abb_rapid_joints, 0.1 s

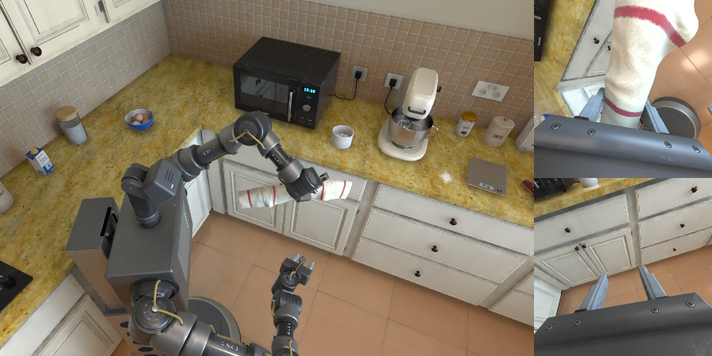R joints 70 24 -102 104 -4 -31 -101, 562 57 177, 52 72 -46, 81 -58 0, 55. L joints 131 -2 -143 89 -78 37 -21, 545 252 382, -5 54 -84, 7 -84 -54, 58. Torso joints 711. Base. Camera 318 -640 1398, 8 69 -72, 99 -10 2
T_ROB_R: MoveAbsJ [69.7,24.1,-101.9,104.4,-3.7,-31.4,-101.4], vmax, fine, tool0;
T_ROB_R: g_MoveTo 55.0;
T_ROB_L: MoveAbsJ [130.5,-2.1,-142.9,89.2,-78.5,37.1,-20.8], vmax, fine, tool0;
T_ROB_L: g_MoveTo 57.9;
Set_torso [710.8];
Set_base [0.0,0.0,0.0];

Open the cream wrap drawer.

T_ROB_R: MoveAbsJ [69.7,24.2,-101.9,104.6,-3.6,-31.6,-101.5], vmax, fine, tool0;
T_ROB_L: MoveAbsJ [130.7,-2.1,-142.7,89.3,-78.7,37.2,-20.8], vmax, fine, tool0;
T_ROB_L: g_MoveTo 47.9;
